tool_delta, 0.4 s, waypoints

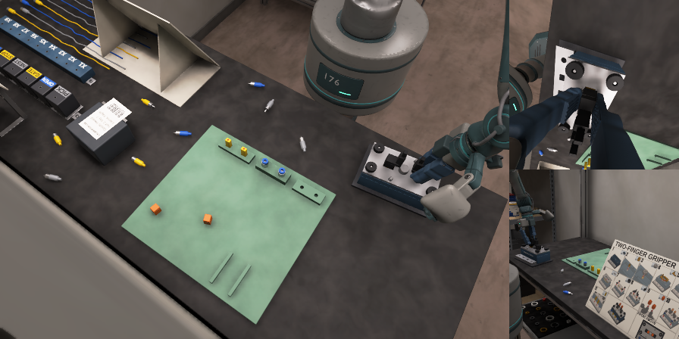R 369 717 381, -24 96 12, -46 0 -89, 21. Base. Camera 810, -1 87 49, 100 1 0

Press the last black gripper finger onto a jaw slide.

R501499507500500500479 B501500500
